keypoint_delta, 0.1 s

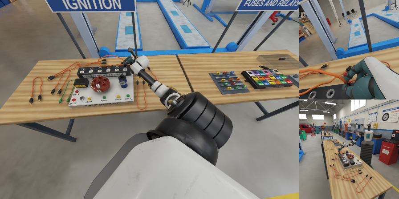R -187 513 691, -81 57 12, 14 0 99, 0, tips 17 39 124, 21 57 125, 7 44 70, -10 40 62, -21 40 56. Base. Head -52 55. Camera 640, 2 83 55, 100 -3 0

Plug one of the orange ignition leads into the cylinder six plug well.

R499499500500500495501500504t501520492i499480491m500500497r500500497l500500499 B500500500
